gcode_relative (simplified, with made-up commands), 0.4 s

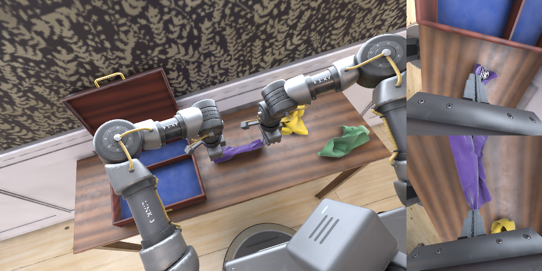R 488 -88 92, 0 0 -100, 100 -1 0, 2. L 493 118 101, 1 0 -100, 100 -1 1, 2. Base. Camera 128 145 883, 51 -1 -86, -26 -95 -15

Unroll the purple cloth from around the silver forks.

T1 G91 G1 X-27.8 Y-0.4 Z-10.4 A0.0 B0.0 C0.0 S0.9
T2 G91 G1 X-34.3 Y1.6 Z-14.5 A0.0 B0.0 C0.0 S0.0
